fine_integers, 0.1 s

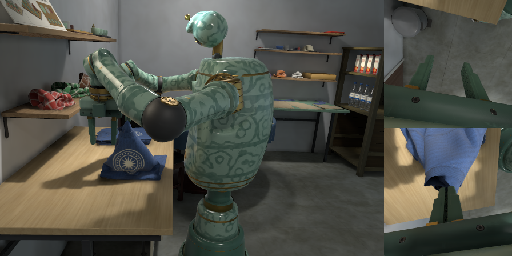R 400 -166 1089, 1 15 -99, -100 1 -1, 3. L 399 292 1136, 0 0 -100, -100 1 0, 47. Base. Camera 205 1100 1397, -7 -96 -26, -100 6 5
40031,-16608,108904,-21279,21549,1524,260,39948,29191,113554,-22083,22336,-87,4670,0,0,0

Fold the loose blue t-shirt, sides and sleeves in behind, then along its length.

40030,-16042,108639,-21244,21514,1587,454,39948,29195,113548,-22066,22369,-90,4670,-1,-1,2
